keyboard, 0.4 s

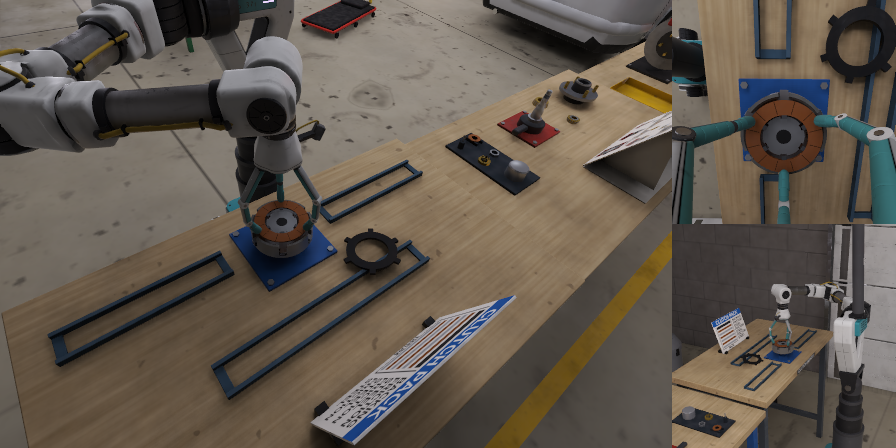R -67 529 465, 0 100 0, 14 0 -99, 91, tips 0 -51 199, 46 26 200, -46 26 200. Base. Camera 621, 6 76 65, 100 -8 0

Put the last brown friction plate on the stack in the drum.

> a1 f2 x15
